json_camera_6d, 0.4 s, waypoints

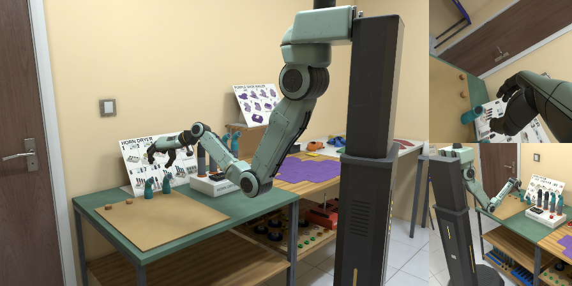R -251 89 1476, -33 74 58, -93 -36 -7, 51, tips 19 21 148, 31 92 150, 8 92 150, -13 48 79. Base. Camera 584, -2 -98 -21
{"arm": {"position": [-0.251, 0.089, 1.476], "rotation": [-0.150, 0.565, -0.812, -0.932, -0.355, -0.075], "gripper": 0.051, "thumb": [0.019, 0.021, 0.148], "index": [0.031, 0.092, 0.150], "middle": [0.008, 0.092, 0.150], "ring": [-0.013, 0.048, 0.079]}, "base": [0.000, 0.000, 0.000]}

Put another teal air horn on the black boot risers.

{"arm": {"position": [-0.284, 0.129, 1.487], "rotation": [-0.160, 0.559, -0.814, -0.930, -0.362, -0.066], "gripper": 0.051, "thumb": [0.019, 0.021, 0.148], "index": [0.031, 0.092, 0.150], "middle": [0.008, 0.092, 0.150], "ring": [-0.013, 0.048, 0.079]}, "base": [0.000, 0.000, 0.000]}
